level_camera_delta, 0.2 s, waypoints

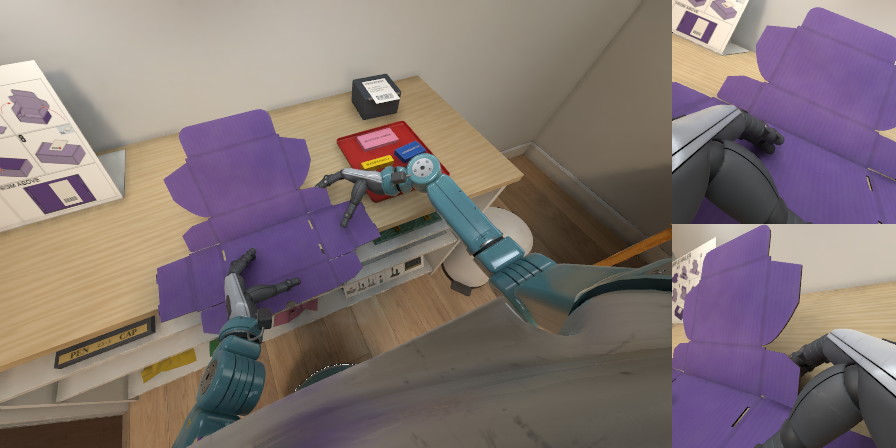R -15 500 368, -69 52 -50, -59 0 81, 96, tips 15 -12 123, 21 106 124, 4 106 125. L -131 502 212, 48 49 73, 85 -5 -53, 96, tips 15 13 123, 21 -106 124, 4 -106 125. Base. Camera 528, 0 84 54, 100 0 0

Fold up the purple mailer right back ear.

R508483484505490494500t500500500i500500500m500500500 L503507499497501497500t500500500m493507501 B500500500
